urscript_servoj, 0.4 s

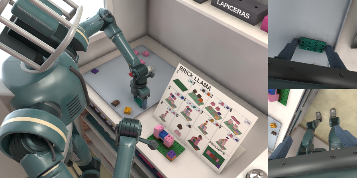R joints 50 38 -59 132 -106 97 -95, 298 -77 214, -7 26 -96, -5 -96 -26, 110. L joints 59 70 -100 108 -117 57 82, 336 343 19, 0 0 -100, 56 -83 0, 73. Torso joints 491. Base. Camera 347 -661 1120, -3 70 -71, 100 3 -1
servoj([0.8681, 0.6647, -1.0372, 2.3060, -1.8472, 1.7005, -1.6572]) # right
rq_move(0) # right
servoj([1.0219, 1.2159, -1.7470, 1.8936, -2.0358, 1.0007, 1.4270]) # left
rq_move(86) # left
set_torso([0.491])
set_base([0.000, 0.000, 0.0000])

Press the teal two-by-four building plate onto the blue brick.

servoj([1.0195, 1.2152, -1.7463, 1.8920, -2.0370, 0.9994, 1.4267]) # left
rq_move(178) # left
set_base([0.000, 0.000, 0.0001])
